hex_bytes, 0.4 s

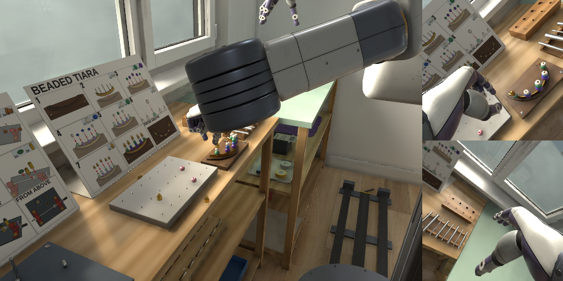R 227 119 1152, 0 100 0, -89 0 45, 96, tips 15 -12 123, 21 106 124, 4 106 125, -13 107 122, -28 104 102. L -6 378 792, 7 99 7, 73 0 -68, 9, tips 15 -29 125, 15 -64 125, 7 -43 75, -10 -40 66, -21 -39 59. Base. Camera 475, 0 44 90, 100 1 0

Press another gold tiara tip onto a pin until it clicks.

80080080080080080000080080080080080080080080080080080080080080080038B8AE7C97EA7F88DDE5C800800800800800800800800800800800800800800800800800800
